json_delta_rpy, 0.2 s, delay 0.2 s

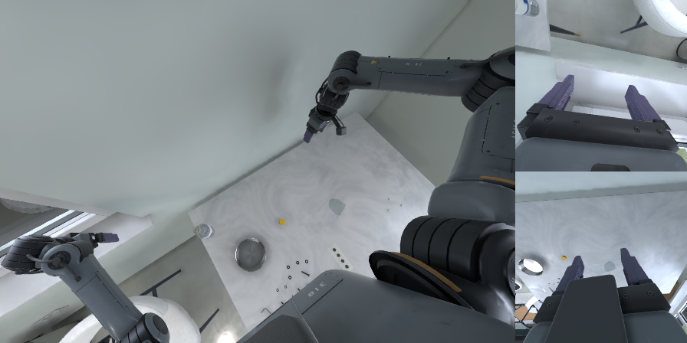R 425 -447 363, 0 0 -100, 12 -99 0, 70. L 499 443 305, 4 0 -100, 0 100 0, 94. Base. Head -33 69. Camera 207 -31 994, 30 -20 -93, -55 -84 0

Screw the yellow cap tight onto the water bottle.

{"right": {"position": {"x": -21.0, "y": 23.8, "z": -25.4}, "rotation": {"roll": -0.1, "pitch": 0.1, "yaw": 16.1}}, "left": {"position": {"x": -26.9, "y": -37.4, "z": -4.2}, "rotation": {"roll": -0.2, "pitch": -4.7, "yaw": -0.5}}}
